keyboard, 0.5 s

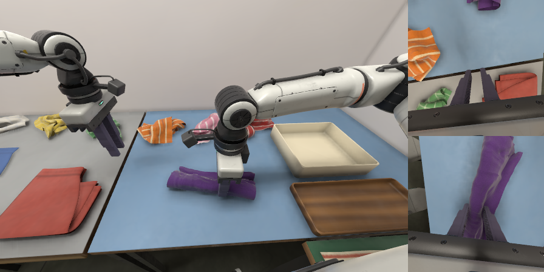R 53 394 223, 0 100 0, 3 0 100, 34. L -262 324 305, 1 100 0, 2 0 -100, 23. Base. Head -15 42. Camera 427, 0 67 74, 100 0 0

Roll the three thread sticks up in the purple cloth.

R> r28 z32
